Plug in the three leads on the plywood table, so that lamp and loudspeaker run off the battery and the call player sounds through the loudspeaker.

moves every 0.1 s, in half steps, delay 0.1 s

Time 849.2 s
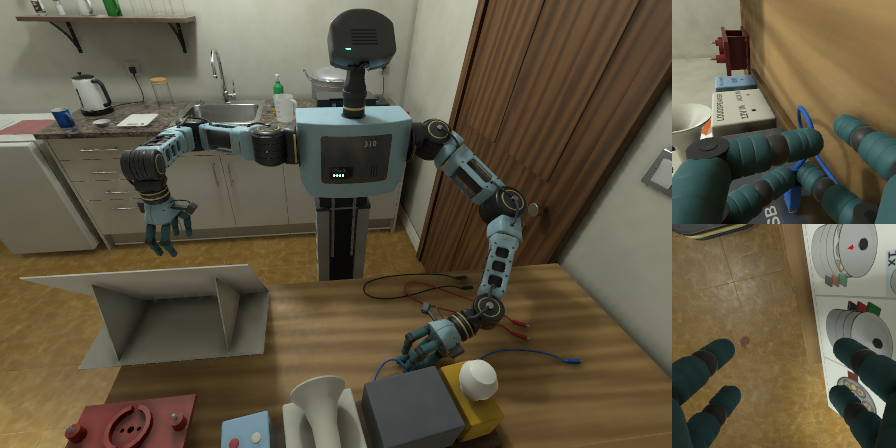C537 R396631399499600499492499400064t519460631i519540631m481540631r481461631e392587474 L542661338412532464530595510010t519540631i519513611m481500625r481516631e617615423

hold
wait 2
L506498487
L506498483
L509498481m500504498
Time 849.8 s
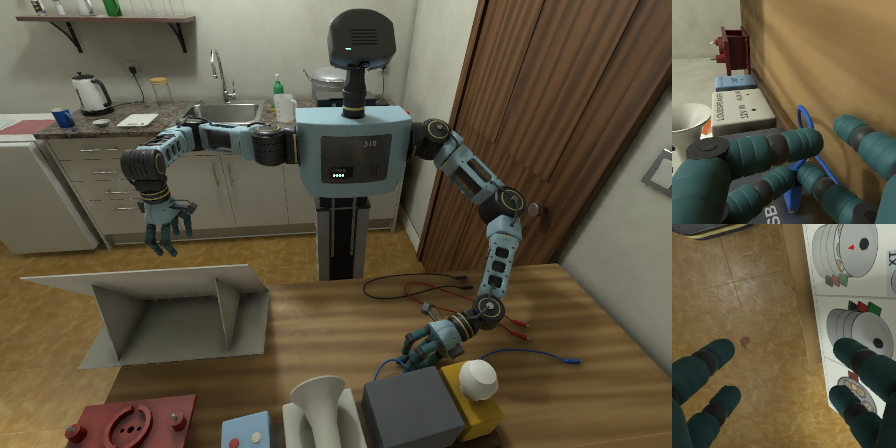C537 R396631399499600499492499400064t519460631i519540631m481540631r481461631e392587475 L542661338412532464530595510010t519540631i519513611m481500625r481516631e617615423

L506500483m500506496
Lm500509493
Lm500512491
Lm500515489
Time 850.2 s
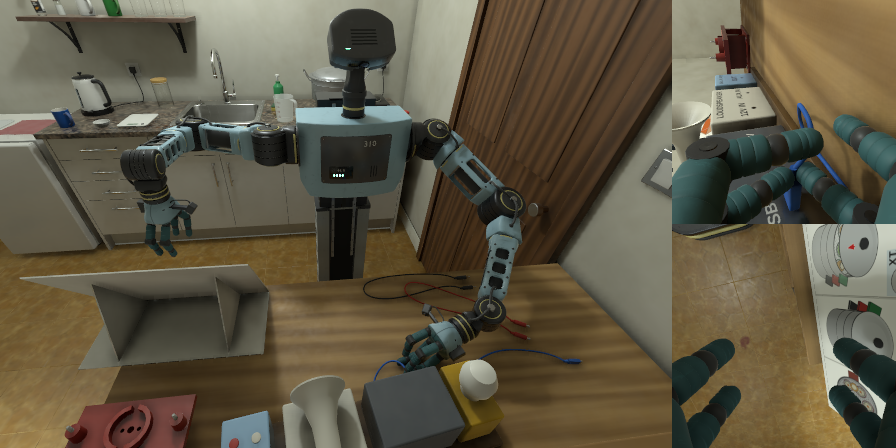C537 R396631400499600499492499400064t519460631i519540631m481540631r481461631e392587475 L542661337412532465530595510010t519540631i519513611m481500624r481516630e616615422

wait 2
L507500491
L507500493
L506500497
L506500501
L504500503
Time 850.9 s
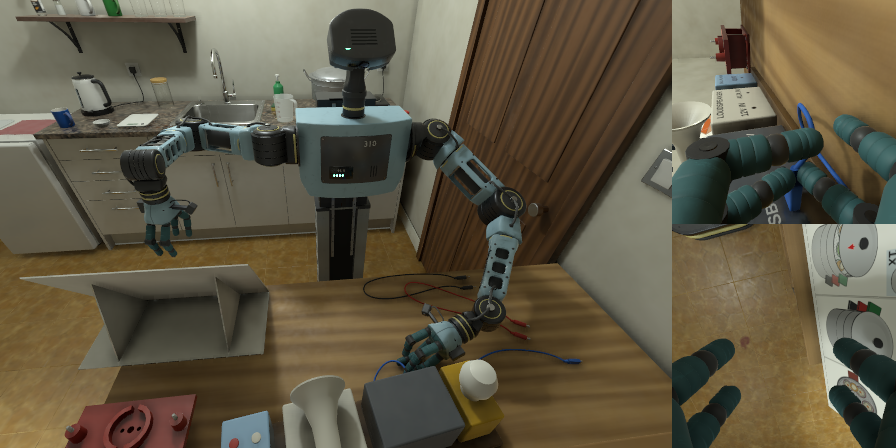C537 R396631399499600499492499400064t519460631i519540631m481540631r481461631e392587475 L542661337412532464530595510010t519540631i519513611m481500624r481516630e617615422

L503500504
hold
hold
hold
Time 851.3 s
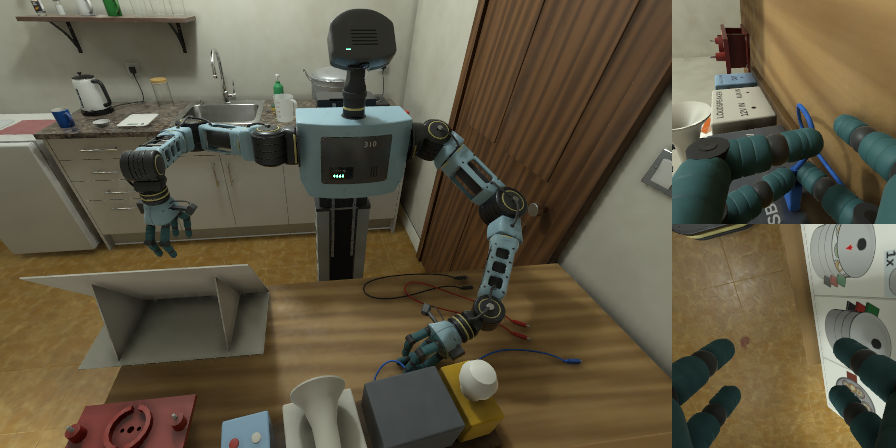C537 R396631399499600500492500400064t519460631i519540631m481540631r481461631e392587474 L542661337412532464530595510010t519540631i519513611m481500624r481516630e617615423

hold
Lm500499500r500513500
Lr500512500
Lr500512500
Lm500501500r500513500
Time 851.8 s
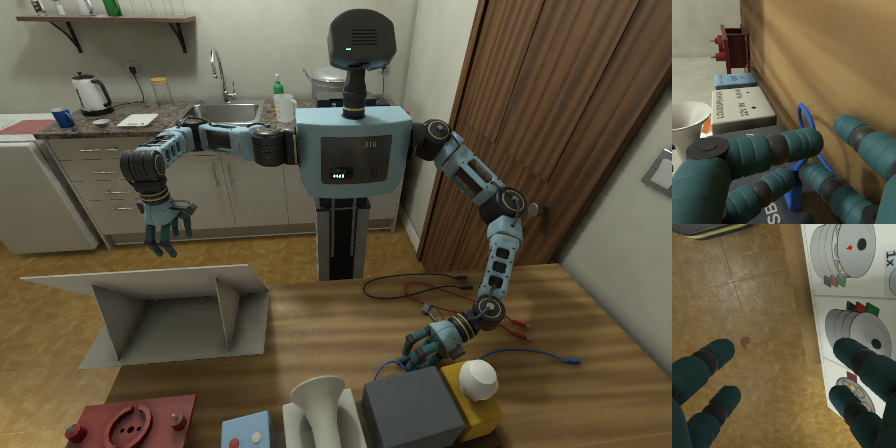C537 R396631399499600500492500400064t519460631i519540631m481540631r481461631e392587475 L542661337412532464530595510010t519540631i519513611m481500624r481524631e618615423

L502498502500500502500
Lm500503500r500506500
Lm500504499r500502500
hold
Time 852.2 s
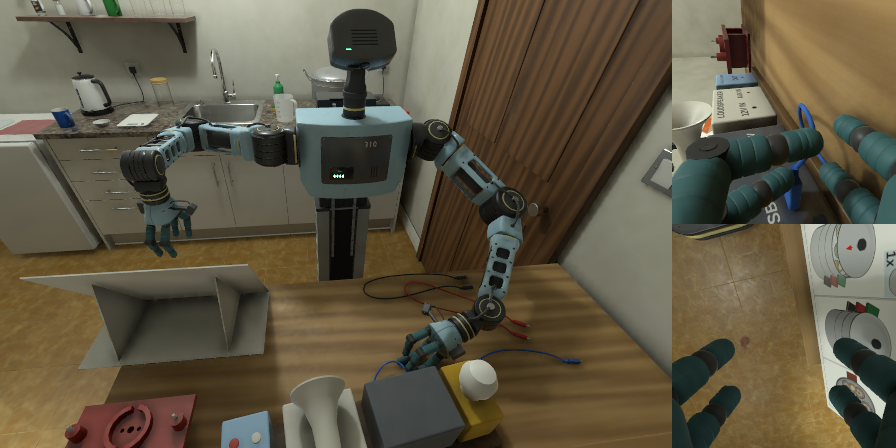C537 R396631399499600500492500400064t519460631i519540631m481540631r481461631e392587475 L542661338412531464530595510010t519540631i519513611m481500624r481534631e618615423

Lm500504498
Lm500503497
Lm500502497
Lm500501497
Lm500499498
Lm500498499
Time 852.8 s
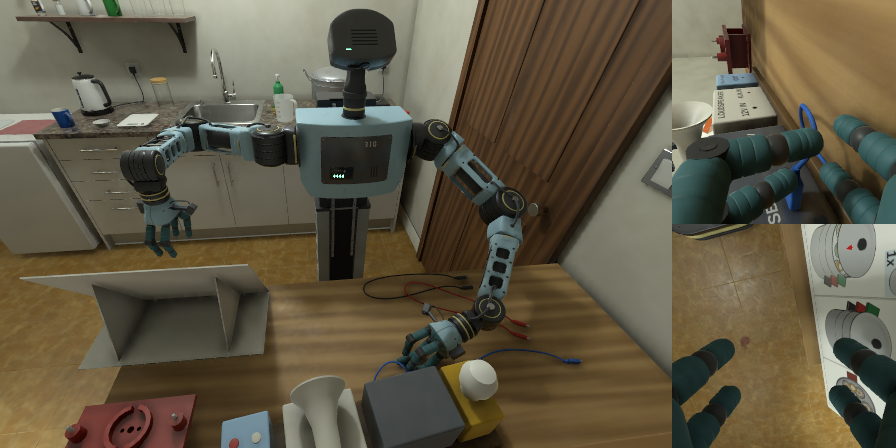C537 R396631399499600500492500400064t519460631i519540631m481540631r481461631e392587475 L542661338412531464529595510010t519540631i519513611m481502622r481534631e617615423

Lm500497501
L507496505m500497503
L513490512
L519478523m500500502
L522462535m500502501
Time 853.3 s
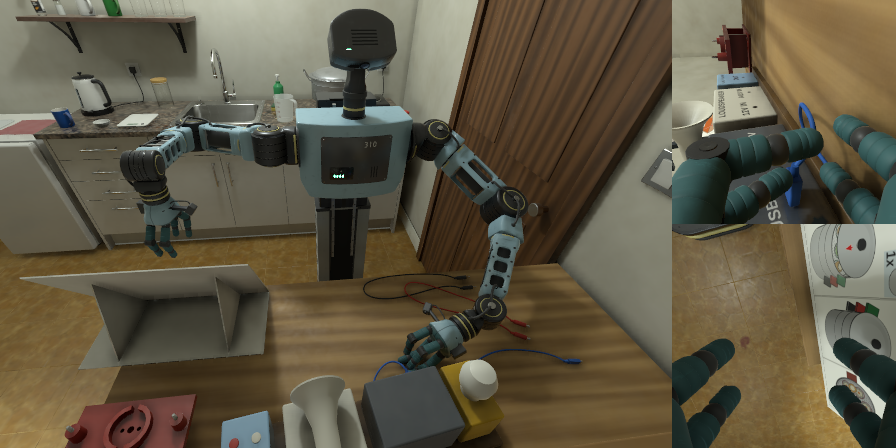C537 R396631399499600500492500400064t519460631i519540631m481540631r481461631e392587475 L543661338412531464529595510010t519540631i519513611m481498624r481534631e618615424

L518440549m500502501
L510422562
L498404574
L489390581
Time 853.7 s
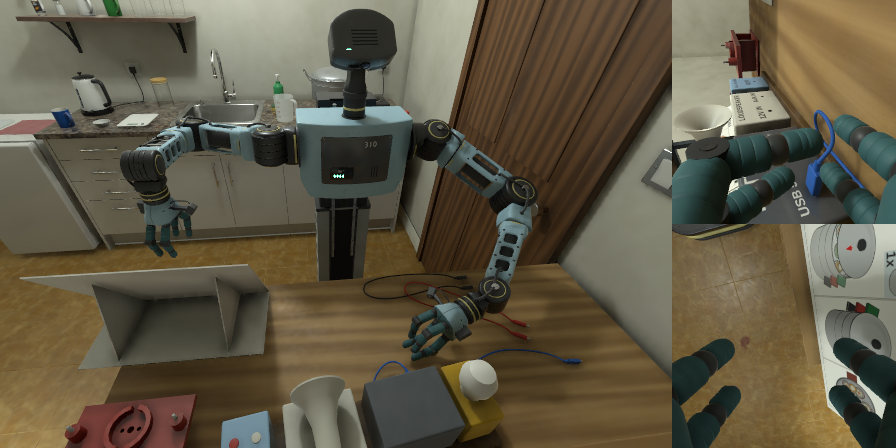C537 R397631399499600500492500400064t519460631i519540631m481540631r481461631e392587475 L546652345412531463530595510010t519540631i519513611m481500625r481534631e625610429

L483382586
L480380588
L479388582
L482400574
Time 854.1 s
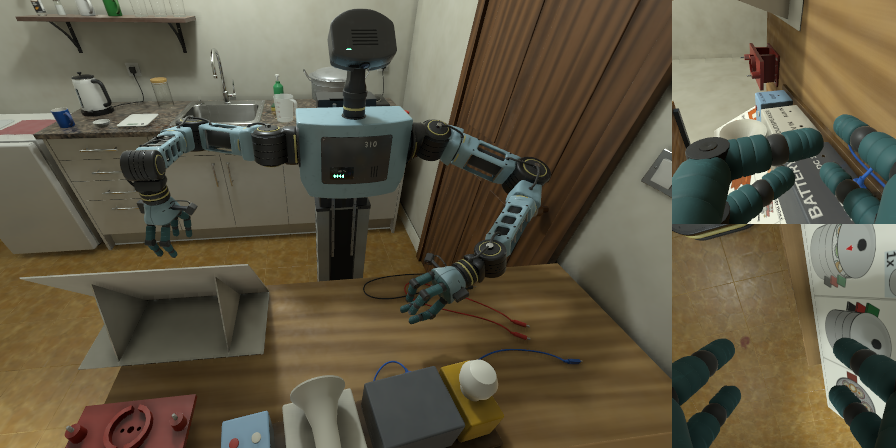C537 R397631399499600500492500400064t519460631i519540631m481540631r481461631e392587475 L543634358413531463530595510010t519540631i519513611m481500625r481534631e634599438

L484422558
L488444543
L493466525
L496482514
